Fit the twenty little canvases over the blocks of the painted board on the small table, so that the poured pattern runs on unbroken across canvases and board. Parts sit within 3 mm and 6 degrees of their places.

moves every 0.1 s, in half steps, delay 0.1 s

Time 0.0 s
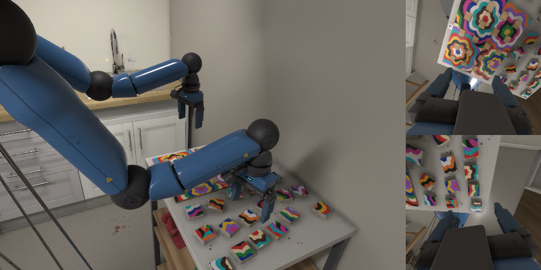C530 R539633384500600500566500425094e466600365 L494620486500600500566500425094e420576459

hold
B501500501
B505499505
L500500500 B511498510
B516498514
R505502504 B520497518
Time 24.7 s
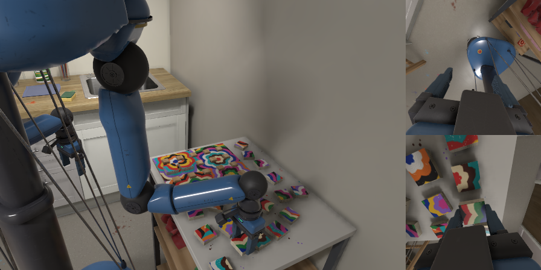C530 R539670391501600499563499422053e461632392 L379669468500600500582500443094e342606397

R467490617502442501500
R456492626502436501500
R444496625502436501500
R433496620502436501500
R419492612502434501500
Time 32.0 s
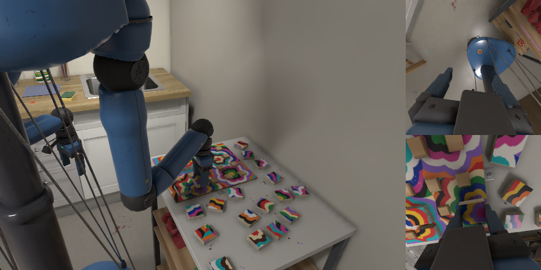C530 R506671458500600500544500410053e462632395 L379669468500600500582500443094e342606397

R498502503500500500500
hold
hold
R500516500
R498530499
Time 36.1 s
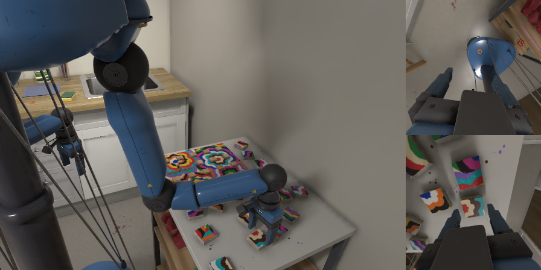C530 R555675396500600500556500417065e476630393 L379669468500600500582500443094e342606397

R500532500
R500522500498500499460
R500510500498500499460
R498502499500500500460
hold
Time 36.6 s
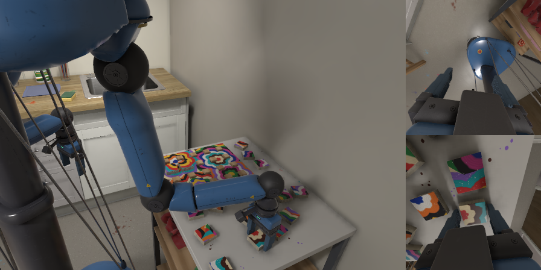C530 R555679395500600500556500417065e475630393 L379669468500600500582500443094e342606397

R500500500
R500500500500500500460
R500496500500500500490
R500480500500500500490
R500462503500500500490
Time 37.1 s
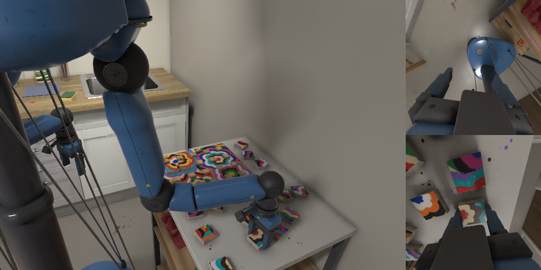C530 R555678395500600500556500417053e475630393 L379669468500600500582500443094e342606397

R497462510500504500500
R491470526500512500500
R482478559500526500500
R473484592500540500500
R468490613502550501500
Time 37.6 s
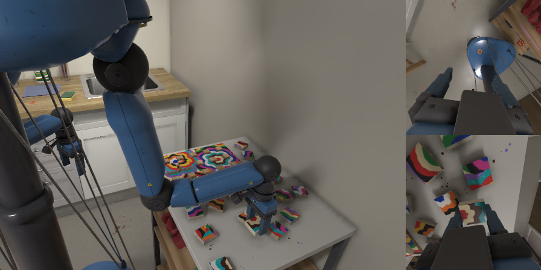C530 R551670408501600499539499408053e474630395 L379669468500600500582500443094e342606397

R464492622502556501500
R461494625502556501500
R462494628502556501500
R462488628502558501500
R463482626502558501500
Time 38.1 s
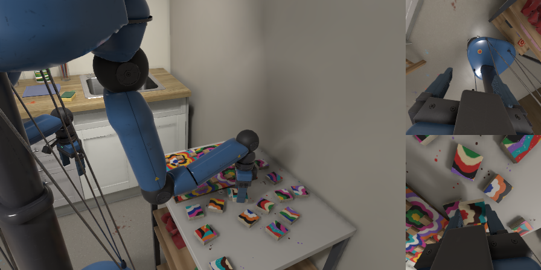C530 R541667442500600499486499401053e476630402 L379669468500600500582500443094e342606397

R463488626503556500500
R463498626503556500500
R462502628502558501500
R462504628502558501500
R463504626502558501500
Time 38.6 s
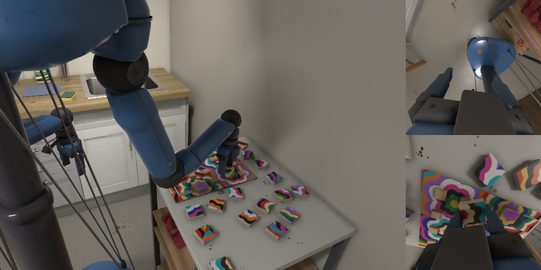C530 R530667477500600499437499422053e481625417 L379669468500600500582500443094e342606397

R464506625503556500500
R468516613501550498500
R473524592500540500500
R484516560502526501500
R493506530503514500500
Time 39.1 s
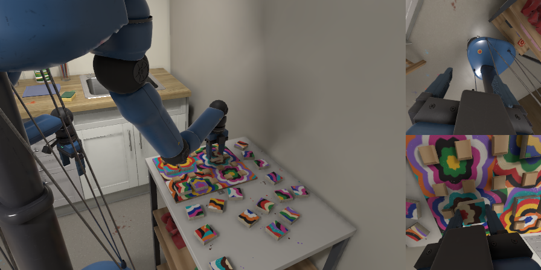C530 R522671504500600499411499455053e484617435 L379669468500600500582500443094e342606397

R497502510
R500502503
hold
hold
R500516500500502500500
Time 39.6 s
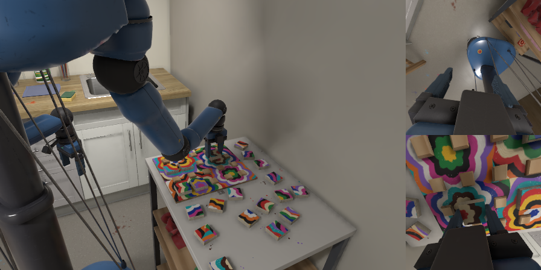C530 R522671505500600500410500456053e484617435 L379669468500600500582500443094e342606397

R500530500
R500528500
R500522500502500501510
R501512498500500500505
hold
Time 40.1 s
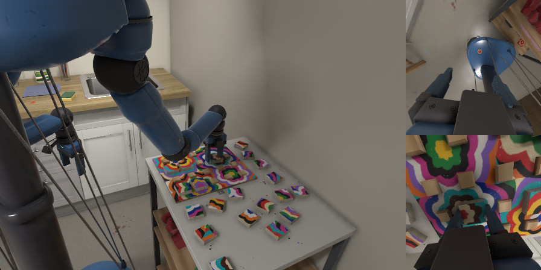C530 R522677505500600500410500457053e484617435 L379669468500600500582500443094e342606397

hold
R500504500
hold
hold
hold
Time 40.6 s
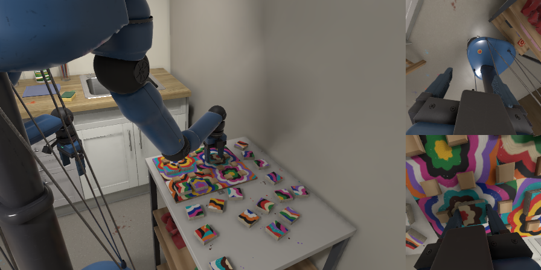C530 R522678505500600500410500457058e484617435 L379669468500600500582500443094e342606397

hold
R500476500
R503456500500498500500
R511458495500492500500
R524470488500482500507
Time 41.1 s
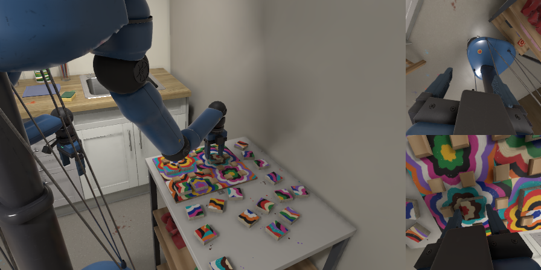C530 R523671505500600500411500455058e484617435 L379669468500600500582500443094e342606397

R554478473498458499500
R585482461497434498500
R607488451497418498500
R618492447497410498500
R620496444496406495500
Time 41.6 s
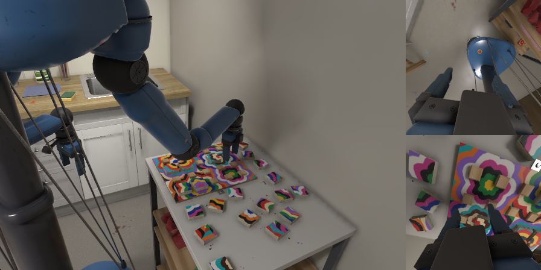C530 R547667494502600499455500411065e494614433 L379669468500600500582500443094e342606397

R619498445499406494500
R616502446499406494500
R613506446500408493500
R604520452502418494500
R585532461501432496500
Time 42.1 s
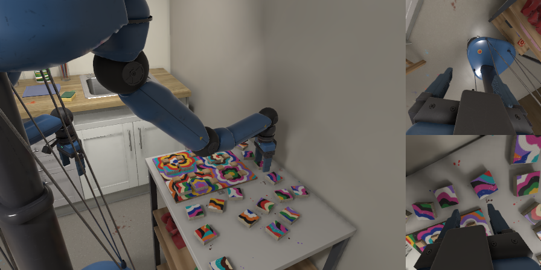C530 R578669479507600503538500407065e510606430 L379669468500600500582500443094e342606397

R555524475500456497500
R525510489501478498500
R508502499501492498500
R500500500
hold
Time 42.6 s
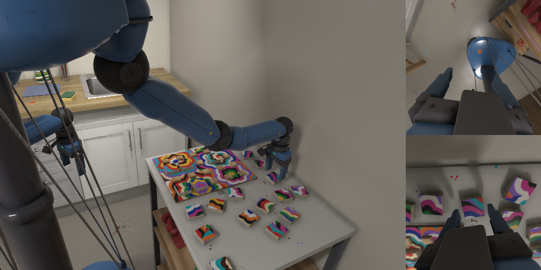C530 R586672475507600505557500418065e516602429 L379669468500600500582500443094e342606397

R500500500
R502500501500498500500
R500500500
hold
hold
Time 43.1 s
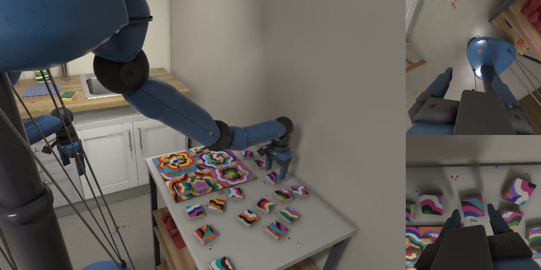C530 R586672475507600505558500418065e516602429 L379669468500600500582500443094e342606397

hold
hold
R500518500500502500500
R500534500
R499530502
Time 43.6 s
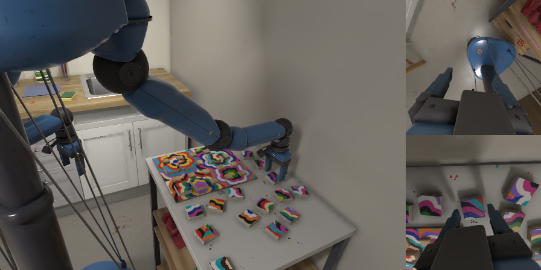C530 R586676475507600505557500418065e517601430 L379669468500600500582500443094e342606397

R499520502500500500460
R498512499500500500460
R500502500500500500460
hold
hold
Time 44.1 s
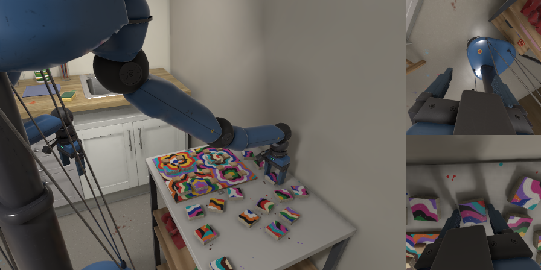C530 R586679476507600505557500418053e518599430 L379669468500600500582500443094e342606397

R500500500500500500460
R500496500500500500490
R500480500500500500490
R498462499500498500490
R492458501500492500500
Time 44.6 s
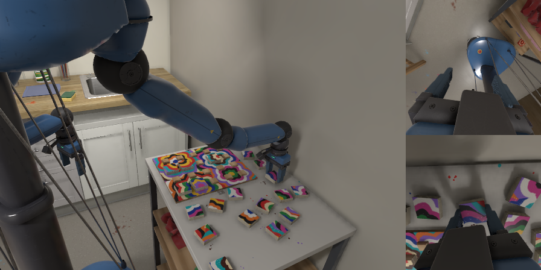C530 R586675476507600505558500418053e516601429 L379669468500600500582500443094e342606397

R481460506500480500500
R457468511500454500500
R433478518500430500500
R418486522500414500500
R411490524500404500500
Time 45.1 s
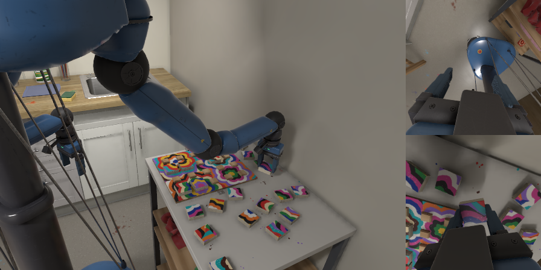C530 R572667479504600508590500457053e506611427 L379669468500600500582500443094e342606397

R410494526499402502500
R410496526499402502500
R408498525500402500500
R408500525500402500500
R410500526499402502500
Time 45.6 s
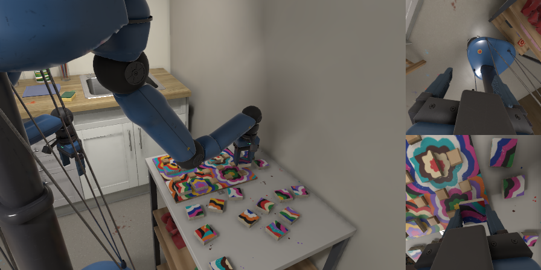C530 R547666486497600508588499548053e493618426 L379669468500600500582500443094e342606397

R410500526499402502500
R408502525500402500500
R410504526502402501500
R410508526500402503500
R411510524500404500500
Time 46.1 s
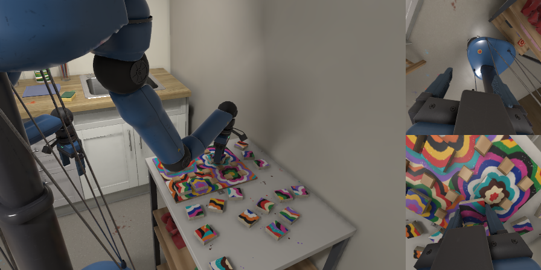C530 R519667494491600500504500600053e483621427 L379669468500600500582500443094e342606397

R420518521500414500500
R435522517500428500500
R459516512502454501500
R481506506502478501500
R494502501500492500500
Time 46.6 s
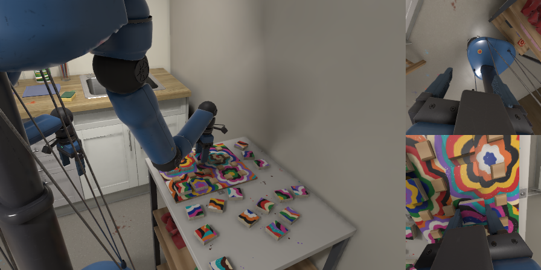C530 R507671498492600497457500590053e477622428 L379669468500600500582500443094e342606397

R497500500
hold
hold
hold
R498514499
R498526499
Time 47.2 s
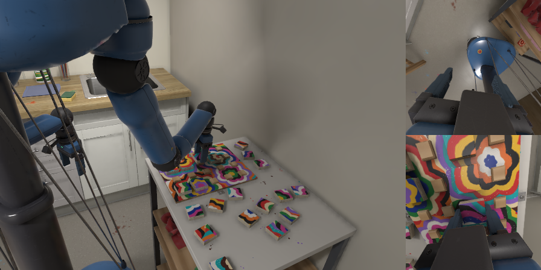C530 R506671498493600497457500590053e477622428 L379669468500600500582500443094e342606397

R498528499
R500522500500500500510
R500514500500498500505
hold
R498502499500500500500
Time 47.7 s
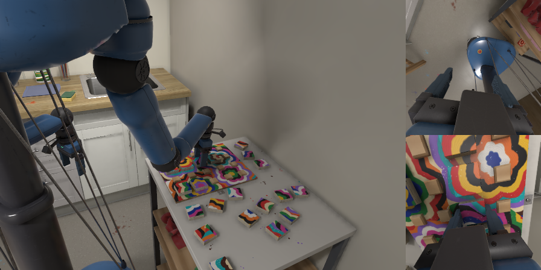C530 R506677498493600496456500590063e477623428 L379669468500600500582500443094e342606397

hold
hold
hold
hold
hold
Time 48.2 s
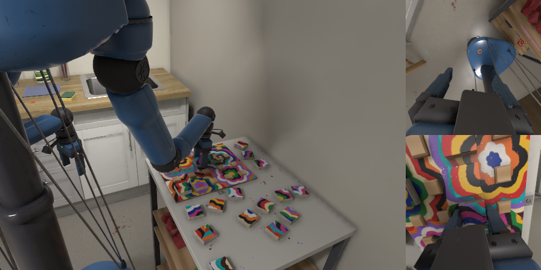C530 R506677498493600496457500590058e477623428 L379669468500600500582500443094e342606397

hold
R500478500
R501458498
R507460490500502500500
R518470476500506500506
R539478447501512498500
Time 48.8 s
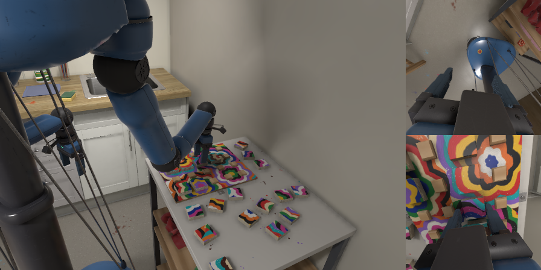C530 R507670496493600497458500591058e477623426 L379669468500600500582500443094e342606397

R560482417501518496500
R573490400501522496500
R578494389501524496500
R580500385502526494500
R579506387500526493500
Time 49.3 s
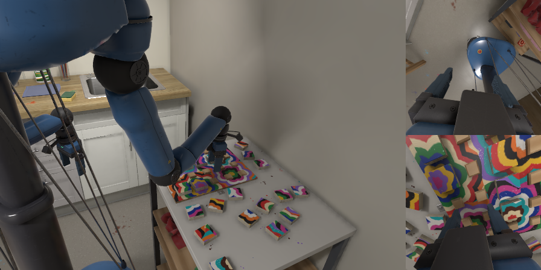C530 R525666471496600500476499597064e477628411 L379669468500600500582500443094e342606397

R572522401499522494500
R559534419499518494500
R538528448500510497500
R519514477498504499500
R509506491498502499500
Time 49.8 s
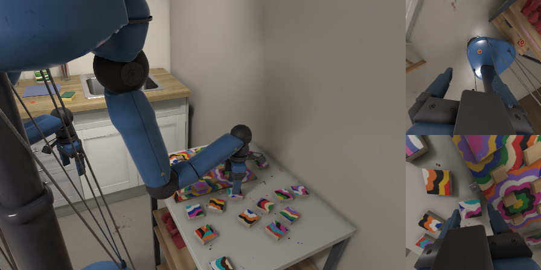C530 R540672449499600501492499600064e477629404 L379669468500600500582500443094e342606397

hold
hold
R500500500
hold
hold
R500518500
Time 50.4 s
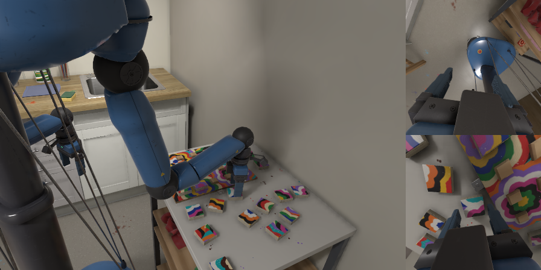C530 R541673449500600500493500600064e477629404 L379669468500600500582500443094e342606397

R500532500
R500532500
R500522500500500500460
R500512500501500498460
R500502500501500498460
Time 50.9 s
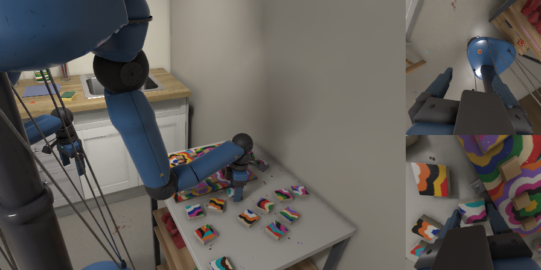C530 R541679449500600500493500600064e476629403 L379669468500600500582500443094e342606397

hold
R500498500500500500460
R500500500500500500490
R500496500500500500490
R500480500500500500490
R499460502500502500500
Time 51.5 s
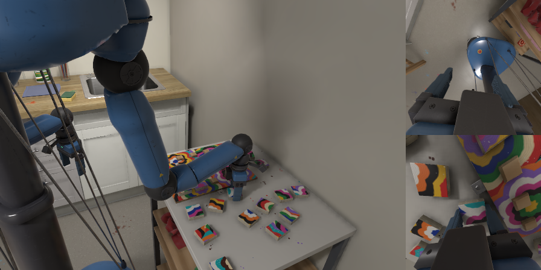C530 R541678449500600500493500600053e476629403 L379669468500600500582500443094e342606397

R497452510499510502500
R493452527499522502500
R484464560500550500500
R473478592500576500500
R469490608500588500500
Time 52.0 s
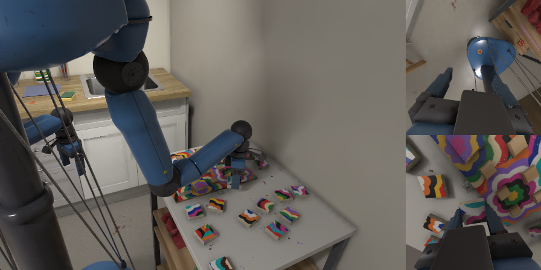C530 R539667458500600500522500598053e480628410 L379669468500600500582500443094e342606397

R469498611500592500500
R469510604502590501500
R472524593502582501500
R481524568503558500500
R490512535503532500500
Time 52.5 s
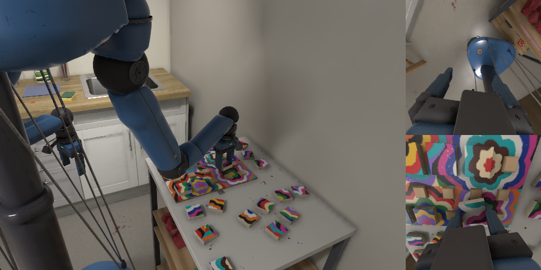C530 R530670486500600499585500552053e483623424 L379669468500600500582500443094e342606397

R496504512502514501500
R499502504500506500500
hold
hold
R501514498
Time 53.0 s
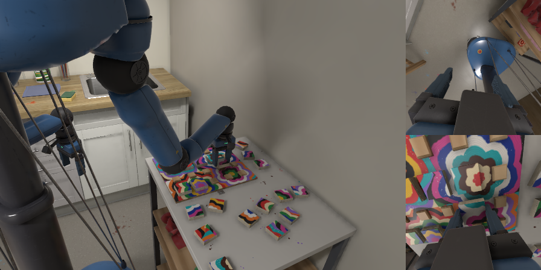C530 R530671490500600500590500543053e483622425 L379669468500600500582500443094e342606397

R501530496500498500500
R500530497
R500522500500500500510
R500512500500500500505
hold
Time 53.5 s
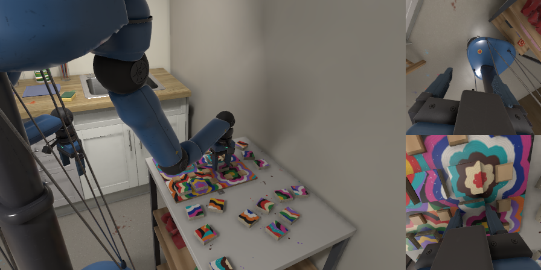C530 R530677489500600500590500544053e483622425 L379669468500600500582500443094e342606397

hold
hold
hold
hold
hold
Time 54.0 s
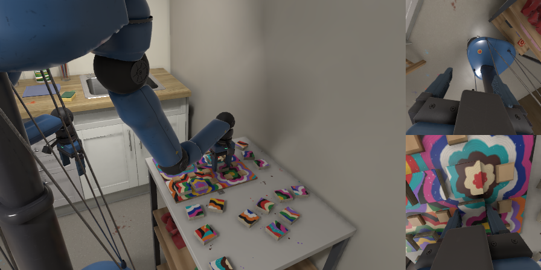C530 R530678489500600500590500544058e483622424 L379669468500600500582500443094e342606397

hold
R500478500
R503458500500502500500
R511458495502508501500
R524470488503516502508
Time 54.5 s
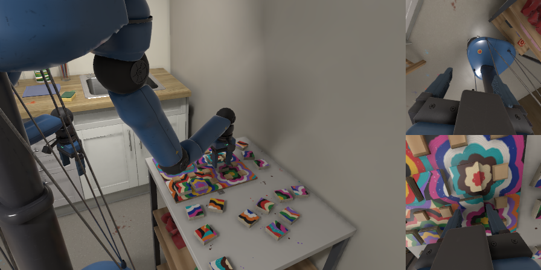C530 R531671489500600501591500541058e484622425 L379669468500600500582500443094e342606397

R555478475506538502500
R587484462506562502500
R607490454509576501500
R615492450512582501500
R618494447512582497500
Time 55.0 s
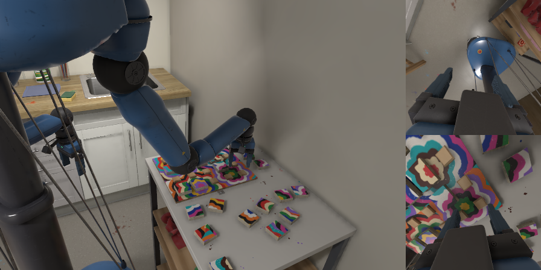C530 R554667479501600508599501484066e494619422 L379669468500600500582500443094e342606397

R618498447511584495500
R618502447509584494500
R619506448509584491500
R618514450507584490500
R615518450505582489500
